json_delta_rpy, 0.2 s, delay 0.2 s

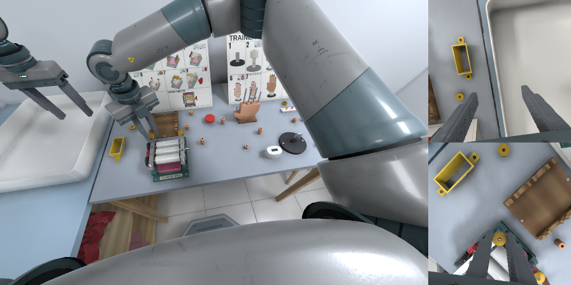R 491 155 84, 1 1 -100, 60 -80 0, 24. L 583 399 147, 1 0 -100, 2 100 0, 80. Camera 127 -10 500, 56 -11 -82, -19 -98 0

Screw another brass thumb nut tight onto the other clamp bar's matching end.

{"right": {"position": {"x": 0.2, "y": -0.3, "z": -0.2}, "rotation": {"roll": -0.3, "pitch": 0.0, "yaw": -25.5}, "grip": 0.00}}
